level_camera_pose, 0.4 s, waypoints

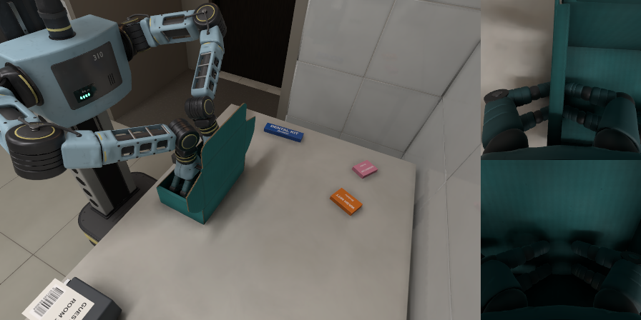R -131 687 538, 1 100 1, -45 1 -89, 25, tips 19 -21 109, 19 20 109, -19 22 110, -19 -20 110. L -27 677 641, 35 93 -12, -42 5 -90, 6, tips 19 11 106, 19 -12 107, -19 -13 108, -19 9 106. Base. Camera 684, 3 72 69, 100 -4 0
R467672384501600501455501411025t500500500i500500500m500500500r500500500 L493669410535593488458505410006t500500500i500500500m500500500r500500500 B500500500

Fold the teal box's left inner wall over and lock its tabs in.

R468672384501600501455501411023t499501500m500498501r500501500 L493673411536592487457504410003i500504498m500505498r500499500
